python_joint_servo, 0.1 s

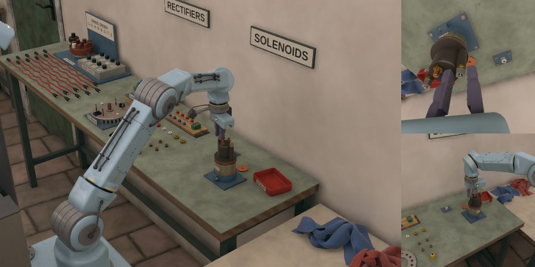R joints -5 41 14 68 -35 86 6, 659 130 164, 0 0 -100, 21 98 0, 22. Torso joints 488. Camera -399 -1164 1080, 53 70 -48, 79 -61 -1
arm.servo_j([-0.082, 0.720, 0.252, 1.185, -0.612, 1.495, 0.107])
arm.gripper.move(0.022)
torso.move(0.488)

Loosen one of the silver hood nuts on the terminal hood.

arm.servo_j([-0.130, 0.728, 0.151, 1.154, -0.548, 1.509, 0.530])
